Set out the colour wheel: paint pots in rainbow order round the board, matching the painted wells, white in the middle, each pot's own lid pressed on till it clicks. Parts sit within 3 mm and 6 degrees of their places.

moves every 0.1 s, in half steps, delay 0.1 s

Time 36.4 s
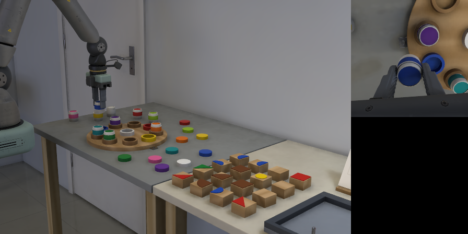C515 R428606670500600501565500424039e379477639

R514520439
R509518467
R503508486
hold
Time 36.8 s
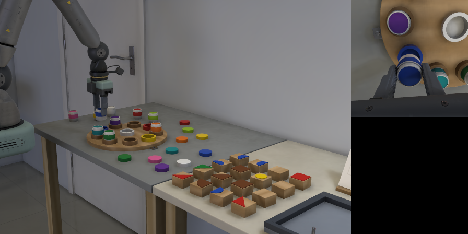C515 R430609661500600500565500424039e382478637

R500500500
hold
R500512500
R499536502
R499546502
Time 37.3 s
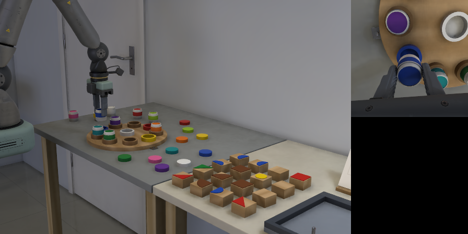C515 R430611661500600500565500424039e384479638

R500538500
R501528498
R500524500
R500516500
